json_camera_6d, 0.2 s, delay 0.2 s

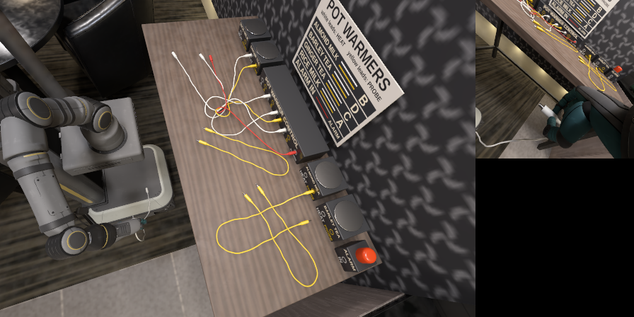R -322 213 726, -19 30 94, 94 -21 26, 1, tips 15 29 90, 15 47 92, 6 38 52. Base. Camera 1591, 16 -40 -90
{"arm": {"position": [-0.322, 0.213, 0.726], "rotation": [-0.271, -0.931, 0.246, 0.944, -0.208, 0.255], "gripper": 0.001, "thumb": [0.015, 0.029, 0.090], "index": [0.015, 0.047, 0.092], "middle": [0.006, 0.038, 0.052]}, "base": [0.000, 0.000, 0.000]}

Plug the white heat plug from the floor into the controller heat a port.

{"arm": {"position": [-0.316, 0.197, 0.688], "rotation": [-0.272, -0.931, 0.246, 0.944, -0.208, 0.255], "gripper": 0.000, "thumb": [0.018, 0.045, 0.082], "index": [0.019, 0.031, 0.080], "middle": [0.006, 0.038, 0.052]}, "base": [0.000, 0.000, 0.000]}
